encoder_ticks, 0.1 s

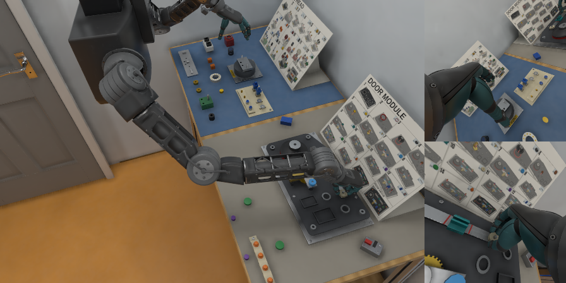R joints 38 32 -20 58 36 -53 -3, 693 -435 59, 1 -4 -100, 100 1 1, 20, tips 15 27 125, 24 60 125, 7 64 126, -10 43 56. L joints 5 42 -2 142 41 -95 25, 417 252 254, 0 -1 -100, -98 20 0, 96, tips 15 12 123, 21 -106 124, 4 -106 125, -13 -107 122. Torso joints 467. Base. Camera 264 -1008 1097, 0 64 -77, 99 -10 -8
2479,2408,1825,2704,2459,1445,2011,20,15,27,125,24,60,125,7,64,126,-10,43,56,2110,2529,2029,3659,2509,962,2334,96,15,12,123,21,-106,124,4,-106,125,-13,-107,122,467,0,0,2048

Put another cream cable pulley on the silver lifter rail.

2479,2409,1825,2706,2458,1444,2012,26,15,23,125,24,66,125,7,68,126,-10,42,57,2110,2529,2029,3659,2510,962,2333,96,15,12,123,21,-106,124,4,-106,125,-13,-107,122,467,0,0,2048
